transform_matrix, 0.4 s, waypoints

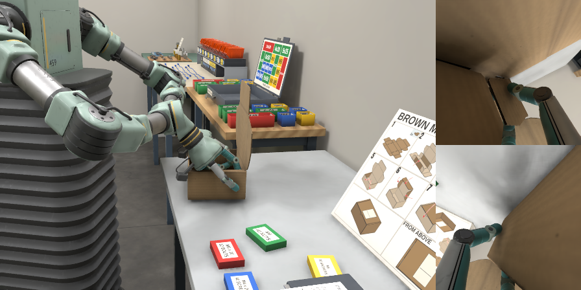R 589 -55 46, 67 9 -74, -19 98 -5, 13, tips 0 -20 147, 7 4 146, -14 6 146. L 544 148 28, 77 16 -62, -18 98 2, 0, tips 0 6 145, 0 -6 143, -9 -5 147. Base. Camera 703 -1127 478, -14 95 -29, 99 15 2
right matrix: -0.718 -0.192 0.669 0.589 -0.178 0.980 0.091 -0.055 -0.673 -0.054 -0.737 0.046; gripper: 0.013; thumb: 0.000 -0.020 0.147; index: 0.007 0.004 0.146; middle: -0.014 0.006 0.146
left matrix: -0.616 -0.185 0.766 0.544 -0.102 0.983 0.155 0.148 -0.781 0.018 -0.624 0.028; gripper: 0.000; thumb: 0.000 0.006 0.145; index: 0.000 -0.006 0.143; middle: -0.009 -0.005 0.147
base: 0.000 0.000 0.000

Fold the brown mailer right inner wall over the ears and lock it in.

right matrix: -0.721 -0.194 0.665 0.588 -0.178 0.980 0.093 -0.053 -0.669 -0.051 -0.741 0.045; gripper: 0.010; thumb: 0.000 -0.021 0.147; index: 0.009 0.005 0.147; middle: -0.006 0.004 0.147
left matrix: -0.573 -0.203 0.794 0.543 -0.097 0.979 0.180 0.151 -0.814 0.026 -0.580 0.018; gripper: 0.032; thumb: 0.000 -0.018 0.128; index: -0.024 0.014 0.119; middle: 0.024 0.014 0.117
